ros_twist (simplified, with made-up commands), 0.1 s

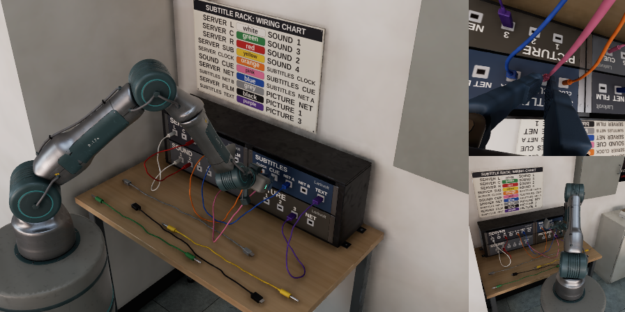R 621 -385 181, 85 -5 -52, 15 98 14, 9. Base. Camera -738 -980 1170, 76 40 -52, 46 -89 -1

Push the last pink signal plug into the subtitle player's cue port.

twist: {linear: {x: 0.016, y: -0.006, z: -0.002}, angular: {x: 0.00, y: 0.00, z: 0.00}}
gripper: {position: 0.007}
cmd_vel: {linear: {x: 0.000, y: 0.000}, angular: {z: 0.00}}
